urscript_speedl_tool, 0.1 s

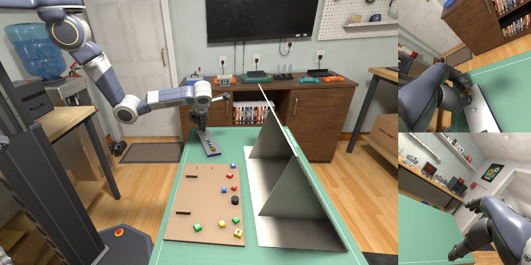R -226 221 105, 56 77 -32, 67 -64 -38, 96, tips 15 -12 123, 21 106 124, 4 106 125, -13 107 122, -28 104 102. L -14 436 807, 0 100 0, 22 0 -98, 9, tips 15 -35 124, 24 -60 125, 7 -59 125, -10 -40 65, -21 -39 59. Base. Camera 471, -4 49 87, 100 7 0

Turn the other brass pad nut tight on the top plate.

speedl(in_tool([0.000, 0.000, 0.000, 0.00, 0.00, 0.00]), a=5) # right
rq_move(0) # right
set_thumb([0.000, 0.000, 0.000]) # right
set_index([0.000, 0.000, 0.000]) # right
set_middle([0.000, 0.000, 0.000]) # right
set_ring([0.000, 0.000, 0.000]) # right
set_little([0.000, 0.000, 0.000]) # right
speedl(in_tool([-0.006, -0.002, -0.002, 0.00, -0.02, 1.37]), a=5) # left
rq_move(255) # left
set_thumb([0.000, 0.000, 0.000]) # left
set_index([0.000, 0.000, 0.000]) # left
set_middle([0.000, 0.000, 0.000]) # left
set_ring([0.000, 0.000, -0.013]) # left
set_little([0.000, 0.000, 0.000]) # left
set_base([0.000, 0.000, 0.00])
